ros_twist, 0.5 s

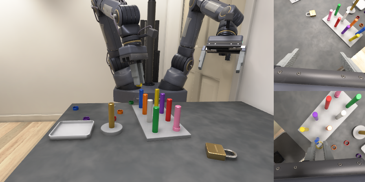R 526 -84 112, 13 20 -97, 84 -54 0, 19. L 519 195 166, 47 -33 -82, -58 -82 0, 110. Camera 1083 -102 226, -97 2 -26, 1 100 2

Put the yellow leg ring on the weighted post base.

right_twist: {linear: {x: -0.034, y: 0.123, z: -0.008}, angular: {x: 0.01, y: 0.00, z: 0.09}}
right_gripper: {position: 0.014}
left_twist: {linear: {x: 0.000, y: 0.001, z: 0.000}, angular: {x: 0.00, y: 0.00, z: 0.00}}
left_gripper: {position: 0.110}
